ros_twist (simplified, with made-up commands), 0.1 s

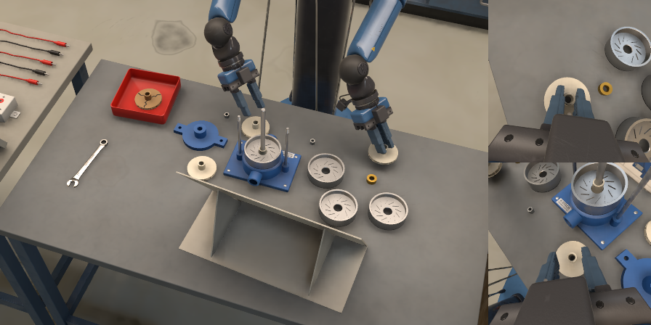R 374 -71 77, 35 54 -77, 84 -54 0, 38. L 374 294 53, 34 54 -77, 85 -53 0, 18. Base. Camera 1539 324 1426, -57 -21 -79, -32 95 -1

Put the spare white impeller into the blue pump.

right_twist: {linear: {x: 0.000, y: 0.000, z: 0.000}, angular: {x: 0.00, y: 0.00, z: 0.00}}
right_gripper: {position: 0.038}
left_twist: {linear: {x: 0.046, y: -0.101, z: 0.190}, angular: {x: -0.01, y: 0.00, z: -0.60}}
left_gripper: {position: 0.000}
cmd_vel: {linear: {x: 0.000, y: 0.000}, angular: {z: 0.00}}
